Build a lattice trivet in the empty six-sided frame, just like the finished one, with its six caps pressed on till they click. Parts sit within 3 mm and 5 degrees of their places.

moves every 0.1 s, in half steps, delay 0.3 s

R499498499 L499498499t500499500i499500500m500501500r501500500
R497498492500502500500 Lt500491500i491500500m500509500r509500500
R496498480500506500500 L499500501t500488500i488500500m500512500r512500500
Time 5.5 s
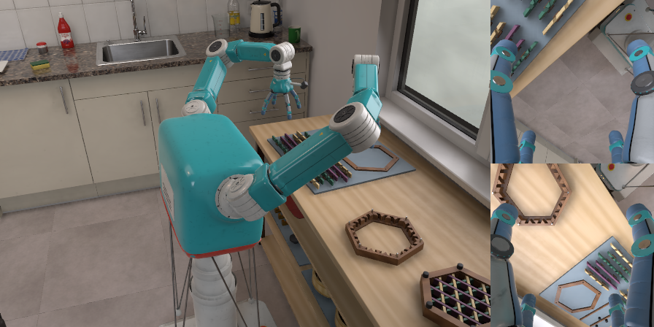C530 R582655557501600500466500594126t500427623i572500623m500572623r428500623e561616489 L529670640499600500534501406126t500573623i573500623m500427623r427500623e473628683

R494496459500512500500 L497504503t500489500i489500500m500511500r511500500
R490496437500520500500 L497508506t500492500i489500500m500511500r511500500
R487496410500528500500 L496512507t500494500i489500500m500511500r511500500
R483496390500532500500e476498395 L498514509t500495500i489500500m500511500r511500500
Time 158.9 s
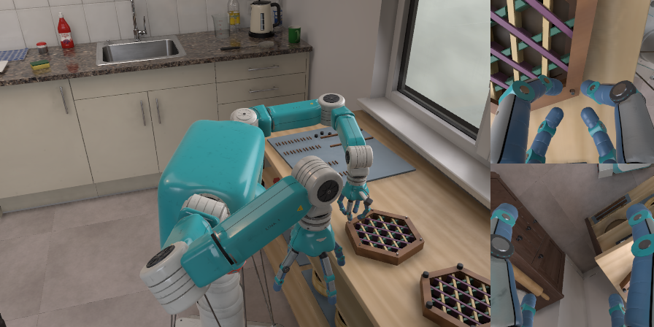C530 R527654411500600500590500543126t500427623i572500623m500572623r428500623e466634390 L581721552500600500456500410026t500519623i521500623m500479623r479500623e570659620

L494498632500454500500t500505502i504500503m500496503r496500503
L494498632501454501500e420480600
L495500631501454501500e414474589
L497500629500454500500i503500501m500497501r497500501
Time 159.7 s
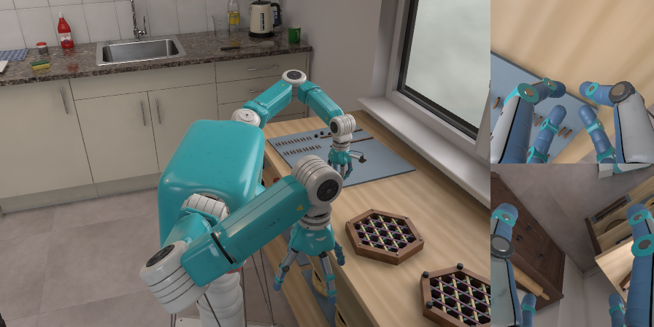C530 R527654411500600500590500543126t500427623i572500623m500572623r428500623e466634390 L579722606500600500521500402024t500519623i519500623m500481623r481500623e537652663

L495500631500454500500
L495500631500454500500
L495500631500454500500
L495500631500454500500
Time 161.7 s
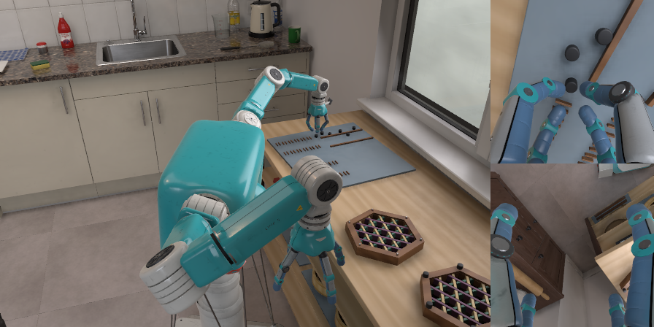C530 R527654411500600500590500543126t500427623i572500623m500572623r428500623e466634390 L575728713500600500600500496025t500519623i519500623m500481623r481500623e520653672

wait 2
L500508500
L500520500
L500524500
L499522501
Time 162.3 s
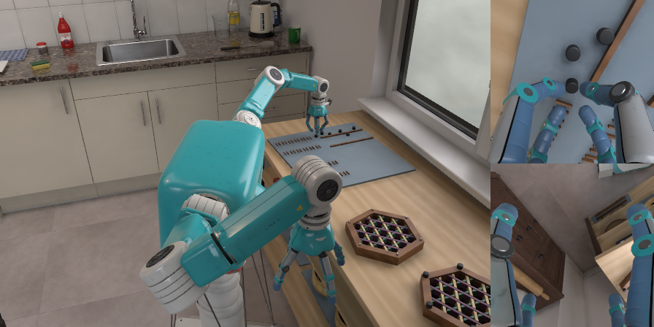C530 R527654411500600500590500543126t500427623i572500623m500572623r428500623e466634390 L575729713500600500600500496025t500519623i519500623m500481623r481500623e520653672

L499516501
L499512499t500496500i496500500m500504500r504500500
L499508499t500495500i495500500m500505500r505500500
Lt500495500i495500500m500505500r505500500
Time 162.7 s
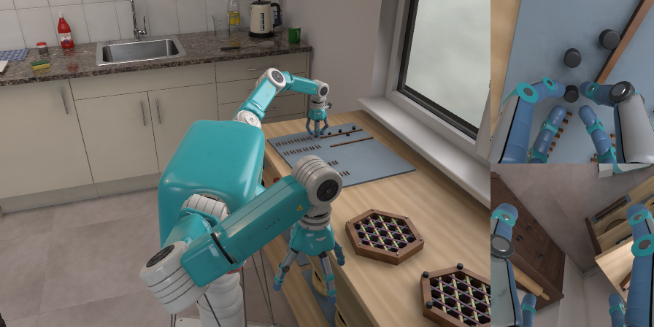C530 R527654411500600500590500543126t500427623i572500623m500572623r428500623e466634390 L576734713500600500600500496025t500519623i519500623m500481623r481500623e521656672

Lt500495500i494500500m500505500r505500500
L500498500t500495500i494500500m500505500r505500500
Lt500495500i494500500m500505500r506500500
Lt500497499i496500498m500504498r504500498
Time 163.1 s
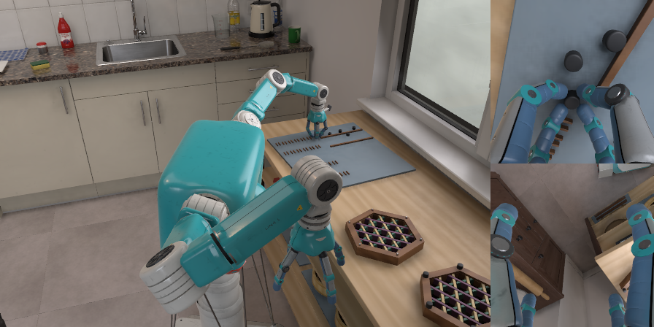C530 R527654411500600500590500543126t500427623i572500623m500572623r428500623e466634390 L575735713500600500600500496015t500514623i515500623m500485623r485500623e522656672

Lt500494496i491500494m500509494r509500494
Lt500491494i486500491m500514491r514500491
hold
Lm500512494
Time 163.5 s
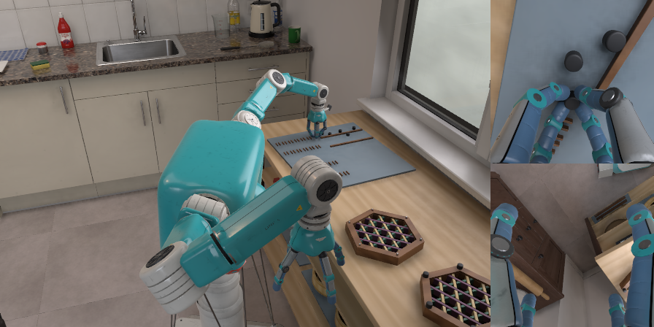C530 R527654411500600500590500543126t500427623i572500623m500572623r428500623e466634390 L575735713500600500600500496012t500512624i513500624m500487624r487500624e522656672

L499488501
L499470501
L500450492
L502438480500504500500
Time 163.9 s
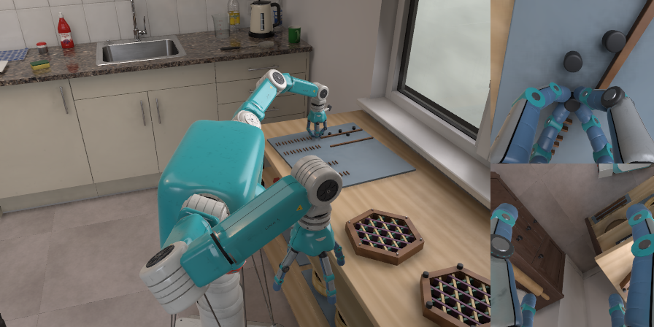C530 R527654411500600500590500543126t500427623i572500623m500572623r428500623e466634390 L575735713500600500600500496010t500512623i512500623m500488622r488500623e522656672

L505446459500508500500
L509468433499514501500
L514486410499520501500
L517494389500524500500
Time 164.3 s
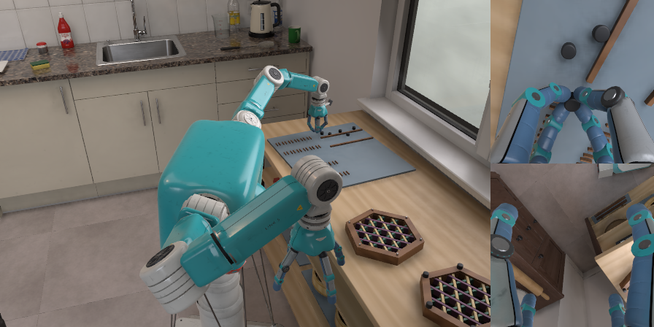C530 R527654411500600500590500543126t500427623i572500623m500572623r428500623e466634390 L576725710501600500600499494010t500511623i512500623m500488623r488500623e517650672

L518498376500524500500
L519498372500526500500
L522498371500526500500
L520498370497526500500
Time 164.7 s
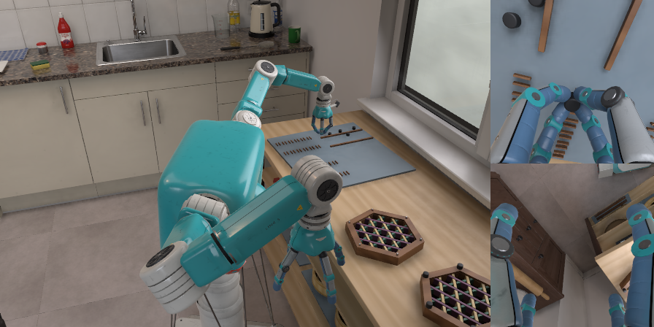C530 R527654411500600500590500543126t500427623i572500623m500572623r428500623e466634390 L580722686500600500597500476010t500511623i512500623m500488623r488500623e512646672

L519498372497528500500
L519498372500528500500
L520498370500526500500e552512485
L519498372499526501500e564512477
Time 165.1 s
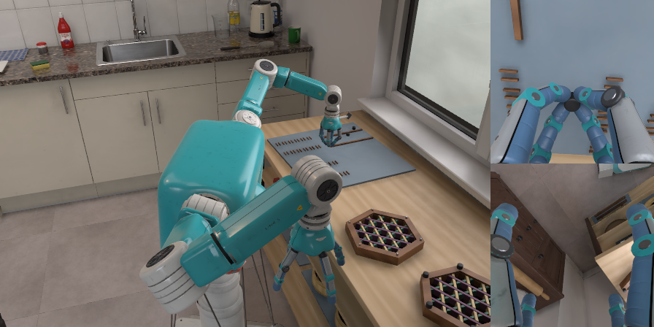C530 R527654411500600500590500543126t500427623i572500623m500572623r428500623e466634390 L584722658500600500590500457010t500511623i512500623m500488623r488500623e517647671

L519496372499526501500
L519498372499526499500
L519498372499528499500
L519498372500526500500
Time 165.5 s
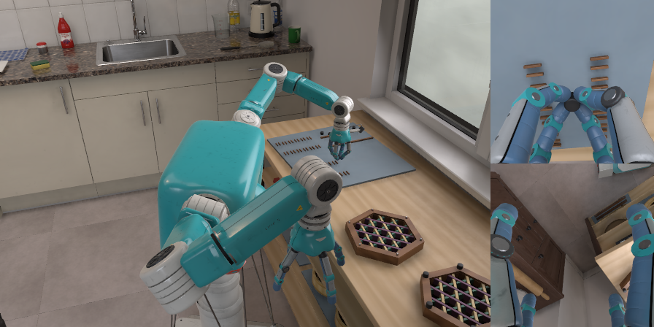C530 R527654410500600500590500543126t500427623i572500623m500572623r428500623e466634390 L588722633500600500581500442010t500511623i512500623m500488623r488500623e530650667

L519496372500526500500e584514433
L519498374500526500500
L519496372500526500500
L519496372499526499500
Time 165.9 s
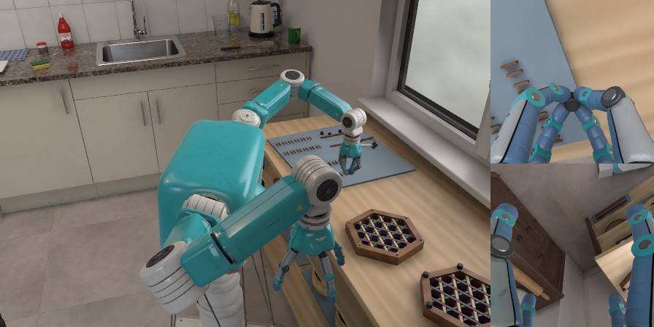C530 R527654411500600500590500543126t500427623i572500623m500572623r428500623e466634390 L593723605500600500568500427010t500511623i512500623m500488623r488500623e547654655

L519498372499528499500
L519498372500528500500
L518496373500526500500
L519496372499526499500
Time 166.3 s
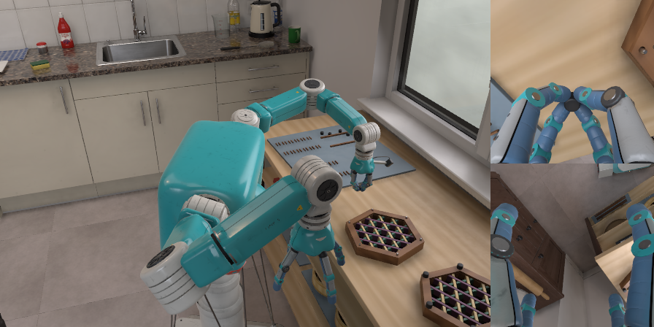C530 R527654411500600500590500543126t500427623i572500623m500572623r428500623e466634390 L598723573500600500550500413010t500511623i512500623m500488623r488500623e563658636

L519498372499526499500
L519498372499528499500
L519496374499526499500
L518496376499526499500
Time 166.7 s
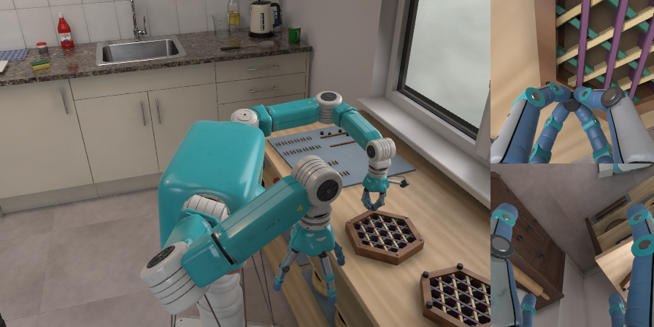C530 R527654411500600500590500543126t500427623i572500623m500572623r428500623e466634390 L602723549500600500534500406010t500511623i512500623m500488623r488500623e572661610

L517496386500524497500
L515498400500520497500
L511498429499514499500
L506500454499510499500
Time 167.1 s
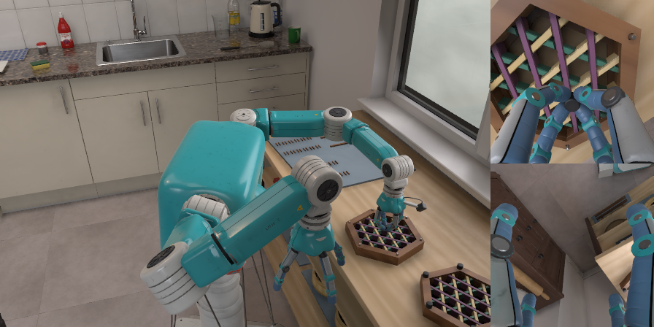C530 R527654411500600500590500543126t500427623i572500623m500572623r428500623e466634390 L606723521499600500514500401010t500511623i512500623m500488623r488500623e571663581

L504500477
L501500490
hold
hold
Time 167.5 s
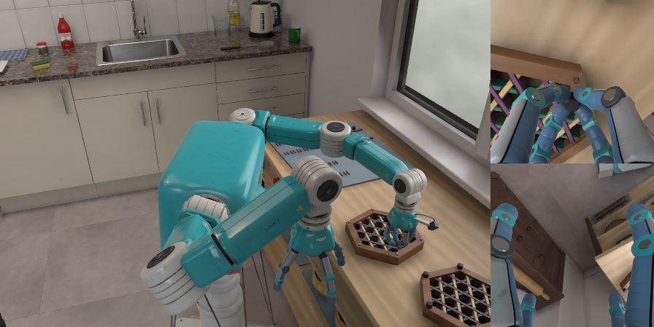C530 R527654410500600500590500543126t500427623i572500623m500572623r428500623e466634390 L608723507500600500504500400010t500511623i512500623m500488623r488500623e566665566

L500498503
Lr512500494
hold
L497504500
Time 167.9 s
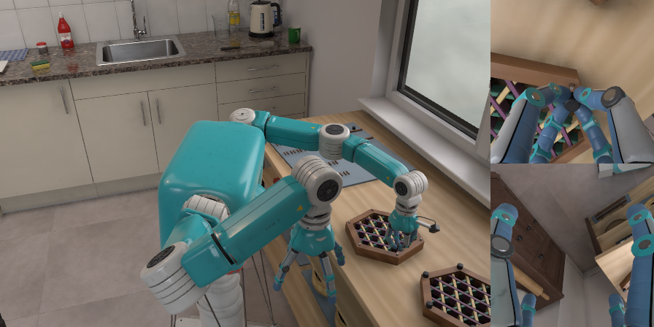C530 R527654411500600500590500543126t500427623i572500623m500572623r428500623e466634390 L608723506500600499504499400010t500511623i512500623m500488623r488500623e566665565

L499514501
L499520501
L500516500
L500510500
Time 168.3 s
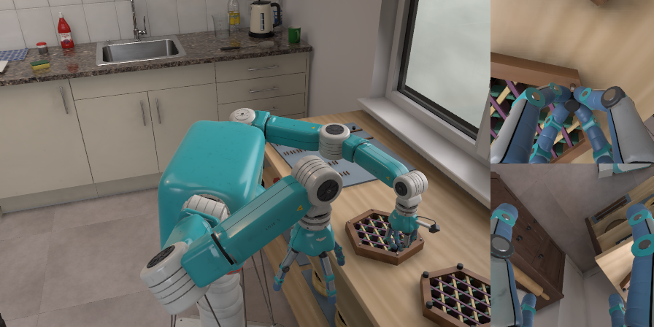C530 R527654410500600500590500543126t500427623i572500623m500572623r428500623e466634390 L608725507500600499504499400010t500511623i511500623m500488623r488500623e566666566

L499506501
L499504501
L499502501
L499504499
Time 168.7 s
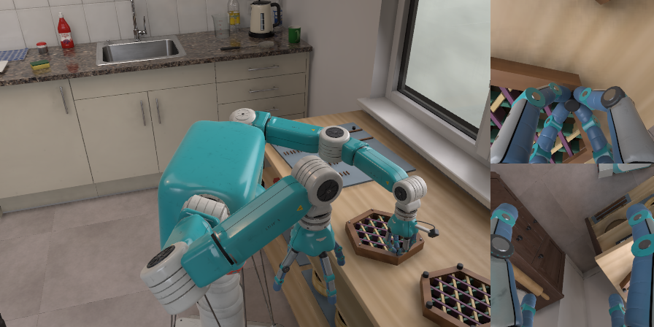C530 R527654410500600500590500543126t500427623i572500623m500572623r428500623e466634390 L608728507500600499504499400010t500511623i511500623m500488623r488500623e566668565

L499506499501502501500
L497506500
hold
L497506500500500500500
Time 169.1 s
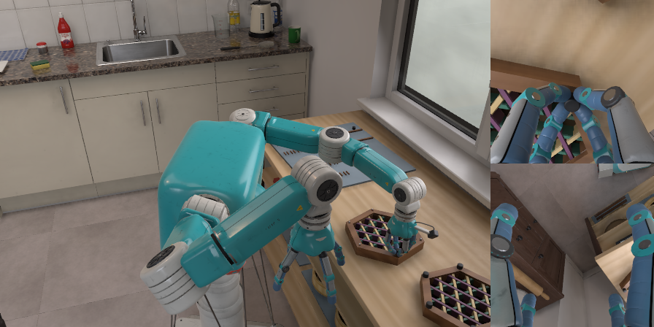C530 R526654411500600500590500543126t500427623i572500623m500572623r428500623e466634390 L609729507500600500504500400010t500511622i511500623m500488623r488500623e565668565

hold
hold
L497500500
L496494502
